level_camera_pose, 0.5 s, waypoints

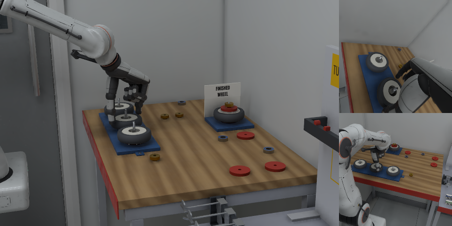R -152 527 1690, -1 100 0, 62 0 78, 71, tips 22 3 177, 21 126 178, 9 65 89, -14 61 80, -31 59 73. Base. Camera 590, -1 30 95, 100 2 0
R462632673499600500562500578071t500500500i500500500m500500500r500500500l500500500 B500500500

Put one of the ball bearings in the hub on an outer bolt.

R462619672499600500562500578078t499495500i500508500m500498515r500497507l501497509
